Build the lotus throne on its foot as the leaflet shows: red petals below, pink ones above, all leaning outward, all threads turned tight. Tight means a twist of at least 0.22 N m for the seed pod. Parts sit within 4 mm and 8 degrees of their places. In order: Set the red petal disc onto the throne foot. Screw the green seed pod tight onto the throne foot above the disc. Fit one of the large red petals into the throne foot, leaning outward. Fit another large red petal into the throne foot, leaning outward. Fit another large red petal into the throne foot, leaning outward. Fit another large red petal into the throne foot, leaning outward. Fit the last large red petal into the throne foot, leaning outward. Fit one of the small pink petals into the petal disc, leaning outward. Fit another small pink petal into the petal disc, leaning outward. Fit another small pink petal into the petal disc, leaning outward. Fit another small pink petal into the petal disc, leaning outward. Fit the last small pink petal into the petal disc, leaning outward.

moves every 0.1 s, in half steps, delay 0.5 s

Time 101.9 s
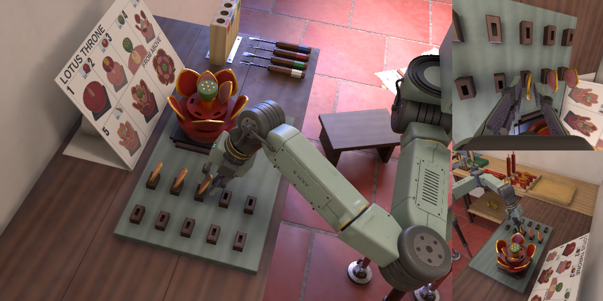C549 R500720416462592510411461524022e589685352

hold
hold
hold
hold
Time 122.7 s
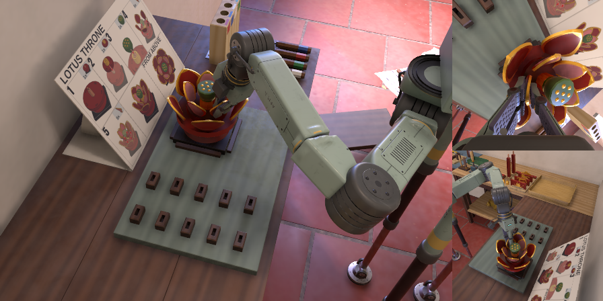C549 R506702459479594527442466574008e563661366

hold
hold
R504490497
R506478492
R513454484
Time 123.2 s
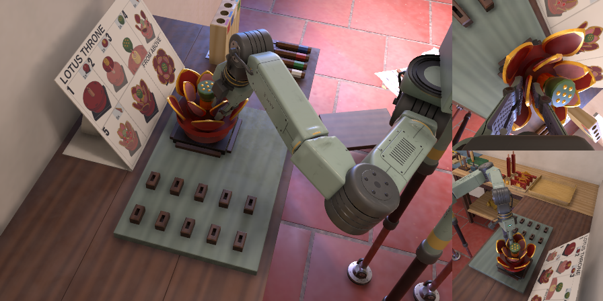C549 R506703460479594527441466574018e563661366

R517432477
R524420472498500499500
R527420471495500497540
R534434470485500490540
R540452471476500481540
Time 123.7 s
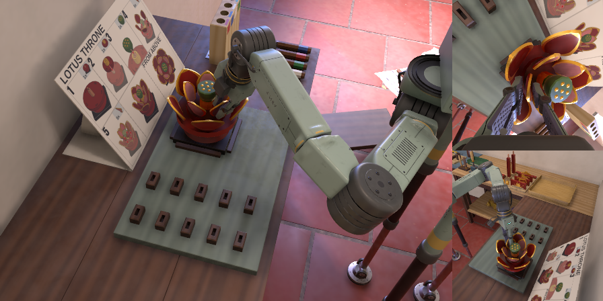C549 R507698458479594527441466574018e565659365

R543466475470500475540e497430535
R543472478468500474538
R532482483476500481500
R516492491488500489500
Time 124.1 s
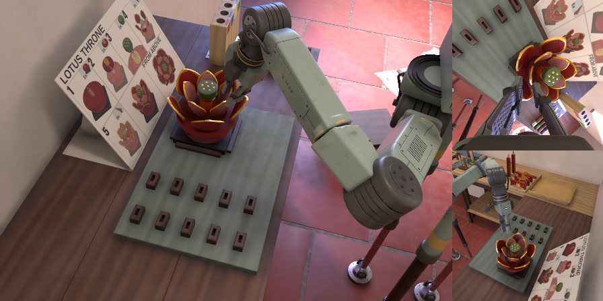C549 R513681451482596522440471575024e570651365

R506498497494500494500
R501500498
hold
hold
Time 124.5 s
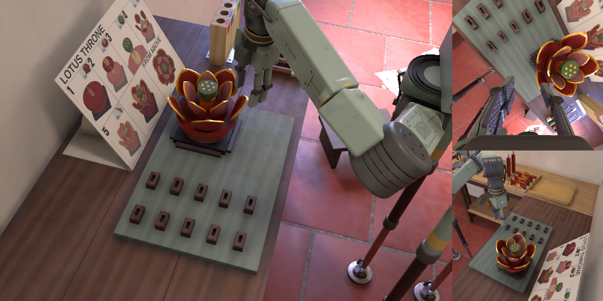C549 R522675447498600503438497578058e569639372

hold
hold
hold
hold
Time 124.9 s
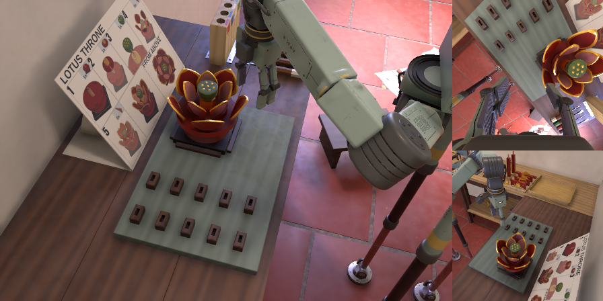C549 R522675446500600500438500578070e569638373

hold
hold
hold
hold
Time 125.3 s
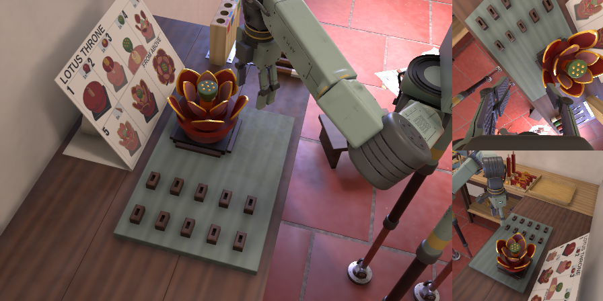C549 R522675446500600500438500578070e569638373

hold
hold
